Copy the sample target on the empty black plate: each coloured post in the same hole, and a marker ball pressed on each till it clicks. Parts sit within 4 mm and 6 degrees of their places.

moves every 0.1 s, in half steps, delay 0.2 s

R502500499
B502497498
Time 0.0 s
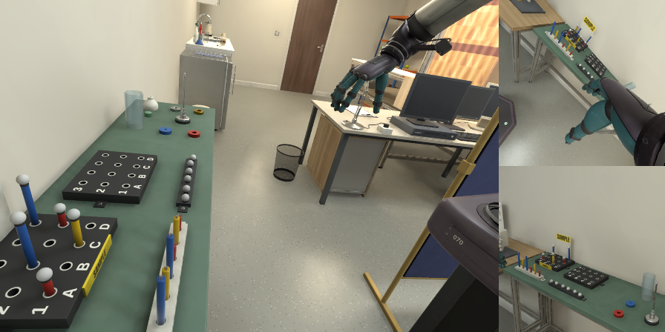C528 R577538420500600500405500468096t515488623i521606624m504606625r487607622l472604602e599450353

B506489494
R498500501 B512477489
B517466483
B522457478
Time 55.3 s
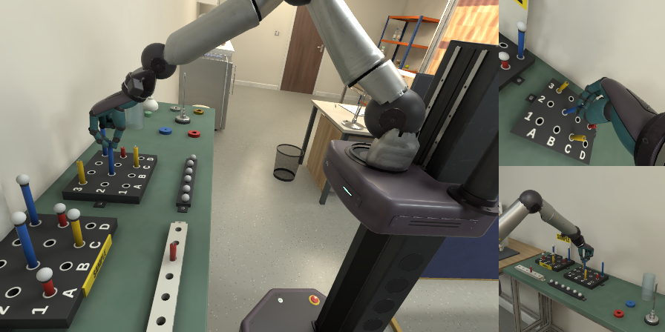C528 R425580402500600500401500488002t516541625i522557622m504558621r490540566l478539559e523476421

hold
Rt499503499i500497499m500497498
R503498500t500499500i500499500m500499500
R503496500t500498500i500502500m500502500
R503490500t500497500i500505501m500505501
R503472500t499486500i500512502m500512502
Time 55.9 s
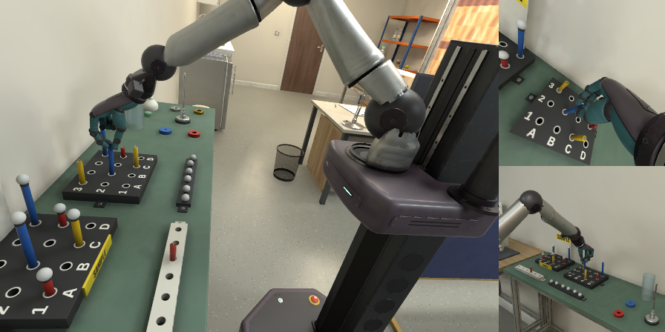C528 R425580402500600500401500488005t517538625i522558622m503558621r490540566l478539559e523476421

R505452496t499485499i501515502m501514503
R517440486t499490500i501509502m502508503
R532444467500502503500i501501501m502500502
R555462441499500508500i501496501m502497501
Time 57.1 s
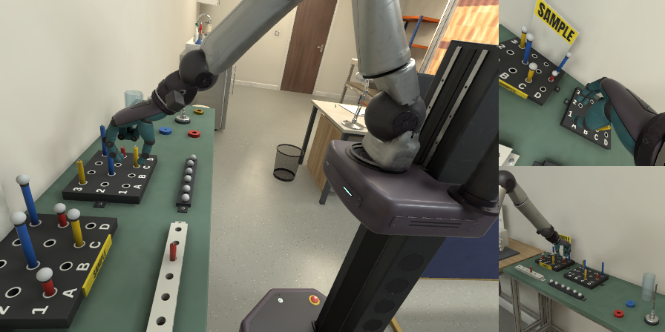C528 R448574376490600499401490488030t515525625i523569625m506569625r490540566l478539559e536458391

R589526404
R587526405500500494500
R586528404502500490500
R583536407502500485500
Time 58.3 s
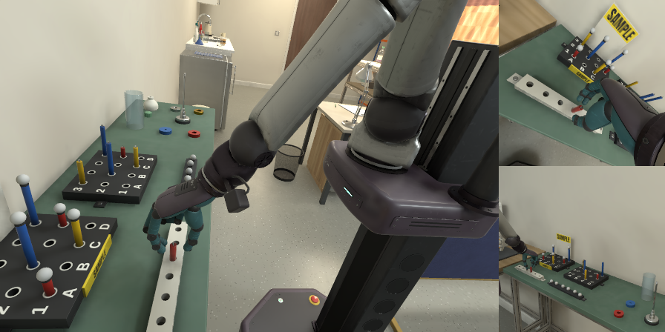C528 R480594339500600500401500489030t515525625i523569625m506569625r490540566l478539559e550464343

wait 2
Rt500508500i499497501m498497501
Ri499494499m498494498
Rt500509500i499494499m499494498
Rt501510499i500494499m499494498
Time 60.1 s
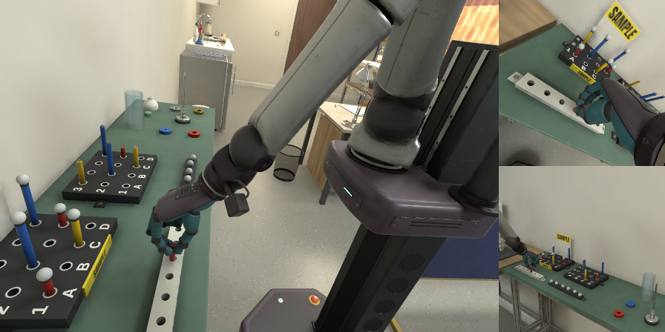C528 R481595339500600500401500489001t517543623i522558623m504560622r490540566l478539559e549466343

R491452514
R477448531
R458456555
R438468578
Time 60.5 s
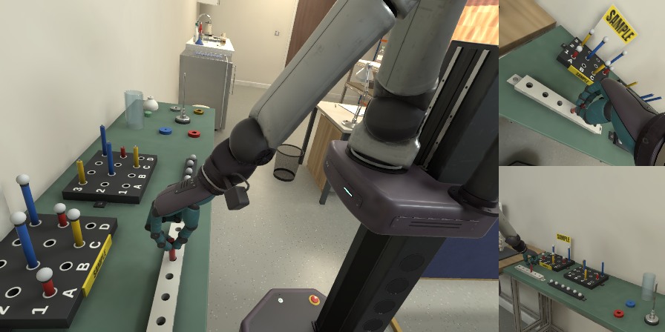C528 R480590340500600500401500489001t517543623i522558623m504561622r490540566l478539559e551462347

R427478593
R421484601
R420488604
R420490604
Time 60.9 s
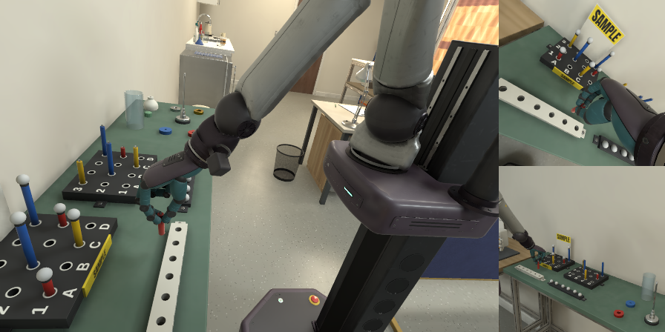C528 R469585352500600500401500489001t517543623i522558623m504561622r490540566l478539559e542459363

R420490604
R418490603
R419492605
R419496605
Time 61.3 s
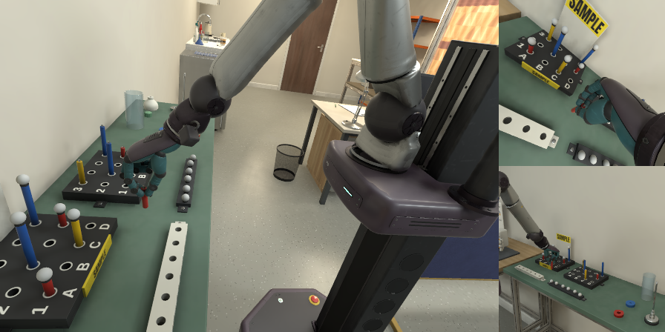C528 R456584369500600500401500489001t516543623i522558623m504561622r490540566l478539559e533460383

R425502597
R437512584
R456522559
R476528534
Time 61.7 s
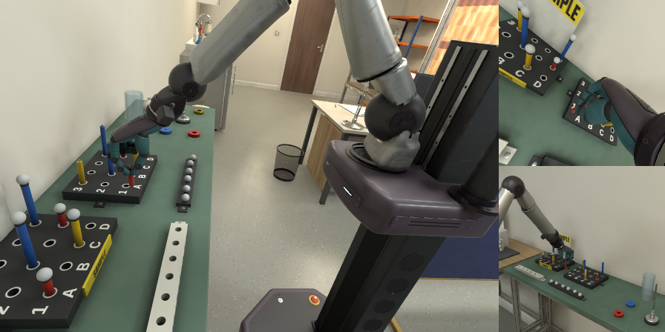C528 R444584383500600500401500489001t516543623i522558623m504561622r490540566l478539559e528464398

R492526512
hold
hold
hold
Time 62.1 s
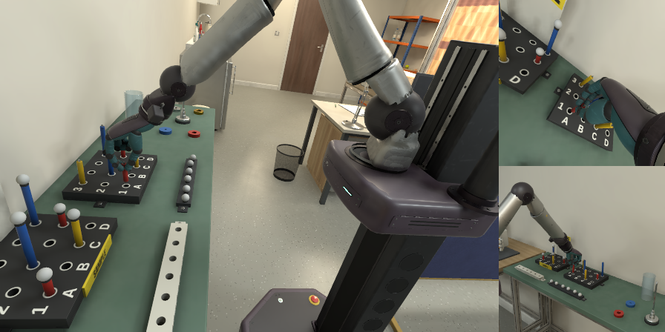C528 R438588391500600500401500489001t516543623i522558623m504561622r490540566l478539559e523470406

hold
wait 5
R505500496
R506502492
hold
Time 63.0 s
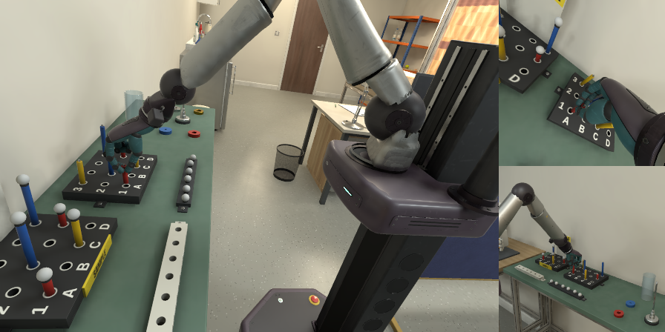C528 R438589391500600500401500489001t516543623i522558623m504561622r490540566l478539559e523470405

R505502496
R500504500
R500508503
R500516503
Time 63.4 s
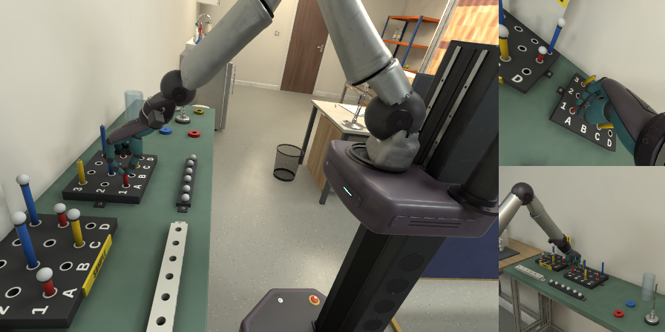C528 R439589390500600500401500489001t516543623i522558623m504561622r490540566l478539559e523470404

R501524502
R503528500
R503524500
R503516500
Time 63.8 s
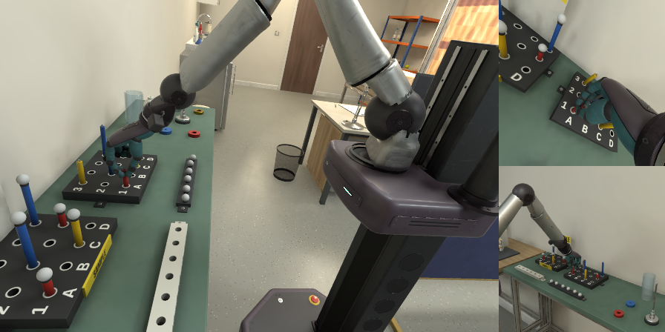C528 R439592390500600500401500489001t516543623i522558623m504561622r490540566l478539559e521472404

hold
hold
hold
R503498500t498502500i499496499m501495498
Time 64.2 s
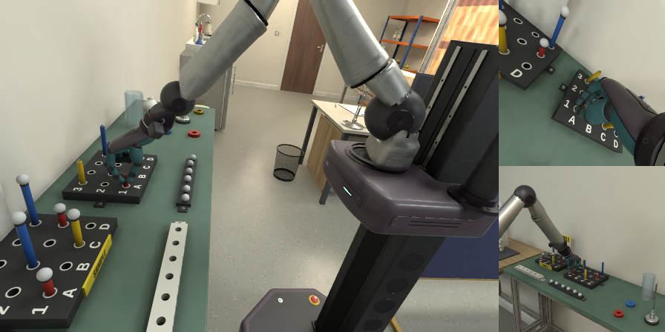C528 R439595390500600500401500489001t516543623i522558623m504561622r490540566l478539559e519473403

R503496500t499501500i500499500m500498500
R503494500t500499500i500501500m500501500
R503488500t501499499i500504500m499504500
R501472502t501496499i500506500m500505500
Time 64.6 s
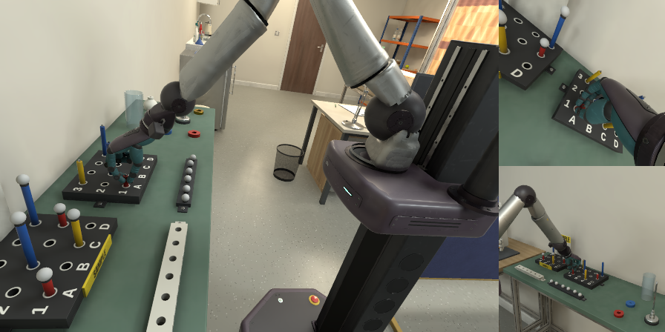C528 R439595390500600500401500489004t516541624i522558623m504561623r490540566l478539559e519473403

R504454502t500484500i501512502m501511502
R518444511t499485501i501509502m502509502
R537446521i501504501m502503502
R565466539m501497501
